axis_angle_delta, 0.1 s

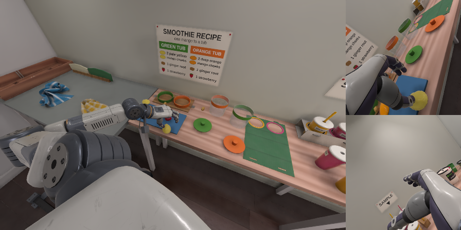R 460 -389 355, 71 70 -2, 66 -66 36, 96, tips 15 -12 123, 21 106 124, 4 106 125, -13 107 122, -28 104 102. L 395 412 83, 32 0 -95, -88 37 -30, 57, tips 15 -11 124, 24 -83 125, 6 -83 125, -10 -40 66, -21 -39 60. Base. Head 48 45. Camera 104 61 598, 47 53 -71, 74 -67 0

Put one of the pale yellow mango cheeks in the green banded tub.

right position: 0.0 0.0 0.0
left position: -0.9 0.9 -1.0; rotation: 0.89 -0.04 -0.45 9.9; gripper: 5.7; thumb: 0.0 -0.1 0.0; index: 0.0 0.0 0.0; middle: 0.0 0.1 0.0; ring: 0.0 0.0 0.0; little: 0.0 0.0 0.0
base: 0.0 0.0 0.0
